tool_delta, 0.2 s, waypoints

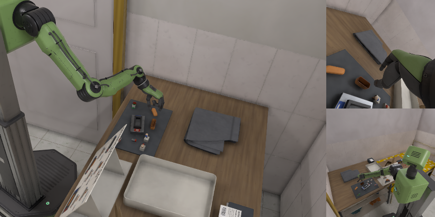R 91 1175 1287, 8 96 -25, 98 -11 -13, 21, tips 15 22 125, 15 71 125, 7 44 74, -10 40 66. Camera 1312, 7 67 74, 99 -11 0

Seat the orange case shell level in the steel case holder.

R489504524501500502499t500500500i500500500m500500500r500500500
